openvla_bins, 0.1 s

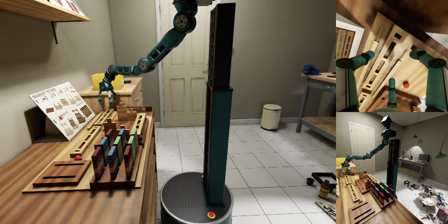R -439 -69 1379, 3 95 32, 100 -4 1, 92, tips 0 -54 152, 47 27 153, -47 27 153. Base. Camera 472, -3 -95 -32

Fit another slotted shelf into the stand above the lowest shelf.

128 134 130 128 128 128 158 128 128 128 128 128 128 128 128 128 128 128 128
